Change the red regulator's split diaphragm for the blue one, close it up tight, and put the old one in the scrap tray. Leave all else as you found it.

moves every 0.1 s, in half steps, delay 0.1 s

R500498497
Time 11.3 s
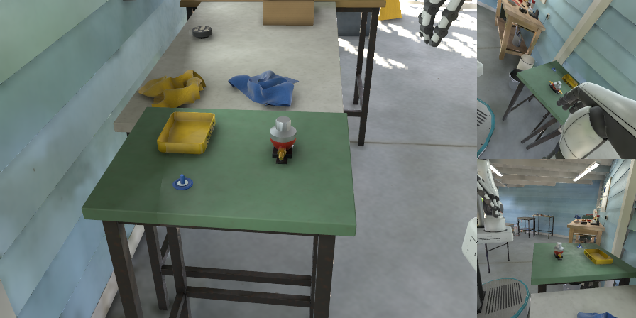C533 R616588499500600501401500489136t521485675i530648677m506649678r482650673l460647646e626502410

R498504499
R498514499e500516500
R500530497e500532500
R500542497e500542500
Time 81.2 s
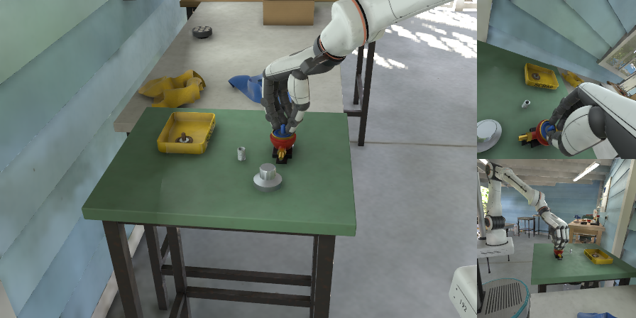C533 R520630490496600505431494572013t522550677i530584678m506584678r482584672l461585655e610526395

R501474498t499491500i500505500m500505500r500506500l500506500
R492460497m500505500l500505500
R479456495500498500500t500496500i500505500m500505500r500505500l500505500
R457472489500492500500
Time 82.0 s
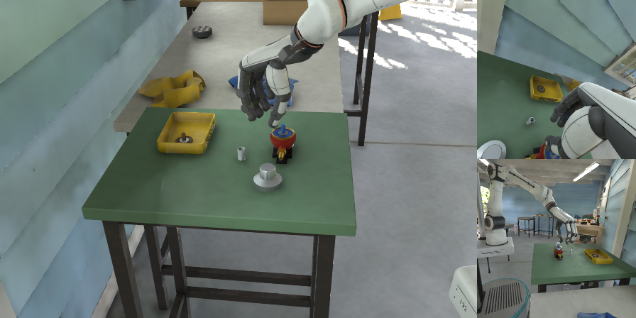C533 R506625487496600504426494567030t521541677i530592678m506592678r482593672l461596655e605528398

R461534489500494503500
R480522493
R493508495500498503500
hold
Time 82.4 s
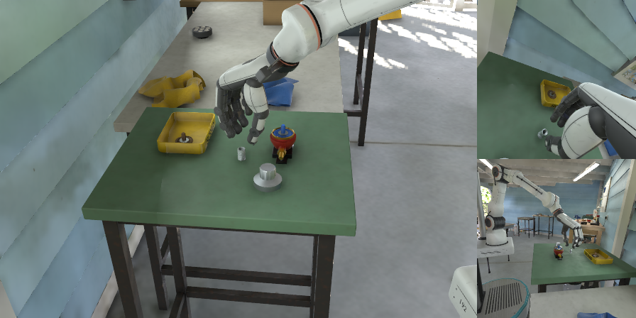C533 R496632484496600504423495563030t521541677i530592678m506592678r482593672l461596655e598530402

hold
hold
R502512497
R503524495
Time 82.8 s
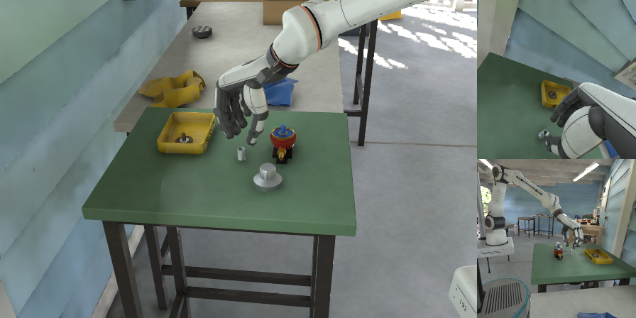C533 R496632484496600504422494562030t521541677i530592678m506592678r482593672l461596655e599530402

R502528497
R501522498t500504500i500498500m500498500r500498500l500497500
R503518500t500506500i500496500m500495500r500496500l500495500
R503516500t500505500r500496500l500495500
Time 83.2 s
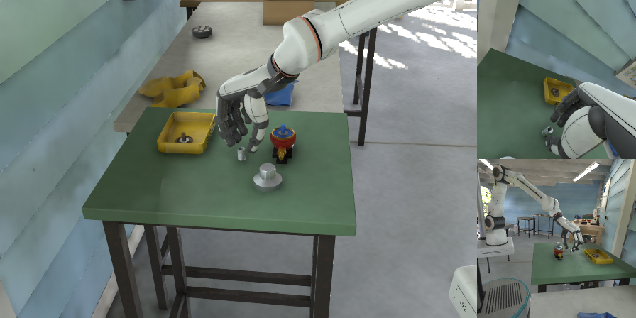C533 R496638484495600504422494562029t521541677i530592678m506592678r482592672l461595655e597530403

R501512498t500501500i500501500m500501500r500497500
R501508498t500503499i500499500m500500499r500498500
R501504498t500501500i500498500m500498500
Rt500502500i500499500m500499500
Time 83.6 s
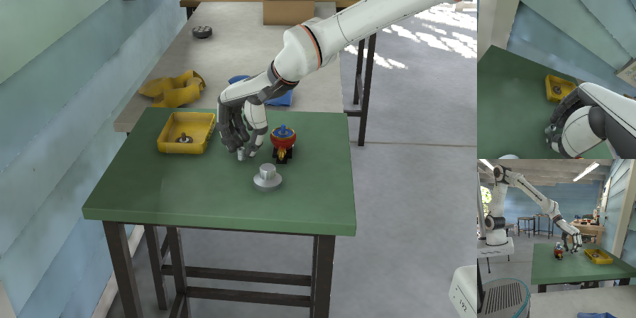C533 R497641484495600504422494562022t521546676i530590678m506590677r482588672l461591655e596531404

Rt500502500i500499500
Rt500501500i500498500m500499500r500498500l500497500
Rt500504500i500496500m500496500r500496500l500495500
Ri500496500r500496500l500494500
Rt500504500i500496500m500496500r500496500l500494500
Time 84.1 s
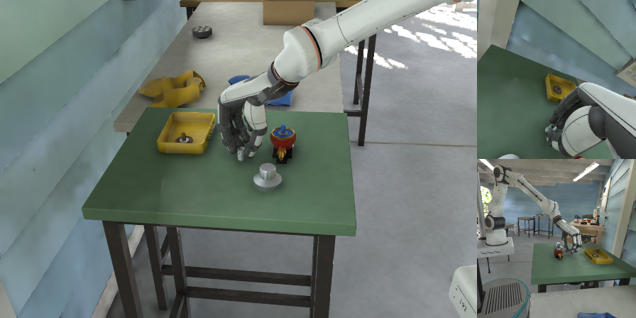C533 R497641484495600504422494562016t521549676i530586678m506587678r482586672l461588655e596531404

Rt500499500i501500500m500496500r500496500l500494500
Rm500496500r500496500l500494500
Ri500501500m500496501r500495500l500495500
Rm500496500r500495500
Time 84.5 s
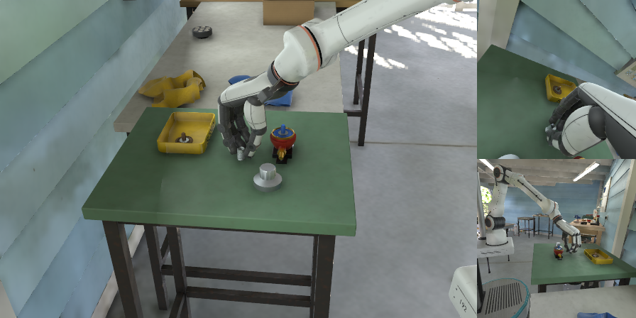C533 R497641484495600504422494562013t521549677i530585678m506581678r482580672l461580655e596531404

Rm500495500r500495500
Rm500494500
Rt500504499i500497499m500500499r500501500l500502500
Rt500503500i500497500m500498500r500499500l500499500
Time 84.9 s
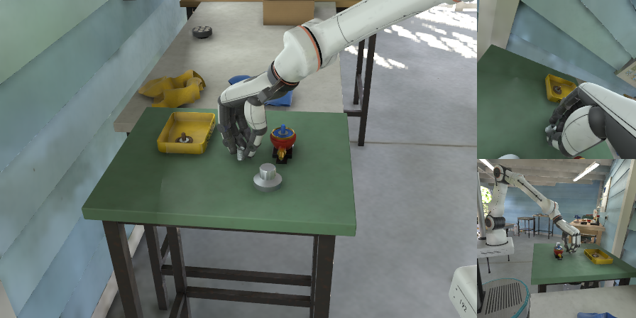C533 R497641484495600504422494562010t521549677i530586678m506576678r482575672l461577655e596531404

Rt500505500i500494500l500499500
Rt501502499i500498499r500499500l500499500
Rt501503499
Rm500500499
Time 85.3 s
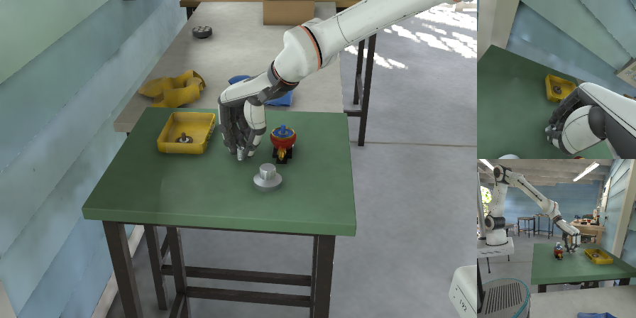C533 R497641484495600504422494562007t521551677i530584679m506574678r482574673l461577655e596531404

Rt501505499i499496499m500498499r500498500l500498500
hold
hold
R501482498500502500500
